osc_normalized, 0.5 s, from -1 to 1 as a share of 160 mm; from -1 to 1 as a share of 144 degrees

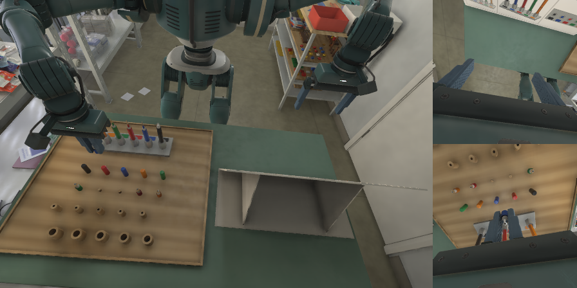R 563 -192 973, 0 -1 -100, 1 -100 1, 13. L 393 396 1043, 0 0 -100, 0 -100 0, 110. Base. Camera 842 98 1420, -60 3 -80, -7 99 9

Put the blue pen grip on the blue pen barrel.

[-0.584, 0.348, -0.016, 0.000, 0.000, 0.000, 1.00, 0.000, 0.000, 0.000, 0.000, 0.000, 0.000, -1.00, 0.000, 0.000, 0.000]
